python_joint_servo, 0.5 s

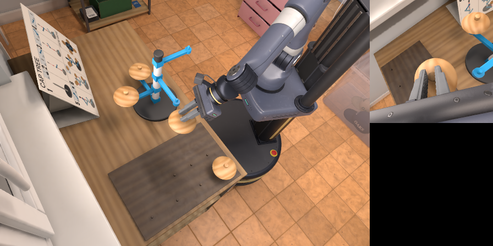R joints -36 22 97 138 -34 65, 521 232 266, 65 1 -76, 2 -100 0, 16. Torso joints 457. Base. Camera 707 644 1005, -21 -45 -87, -97 20 13
arm.servo_j([-0.629, 0.381, 1.684, 2.400, -0.589, 1.140])
arm.gripper.move(0.016)
torso.move(0.457)
base.move(0.000, 0.000, 0.000)

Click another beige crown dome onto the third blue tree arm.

arm.servo_j([-0.569, 0.290, 1.718, 2.484, -0.609, 1.012])
arm.gripper.move(0.008)
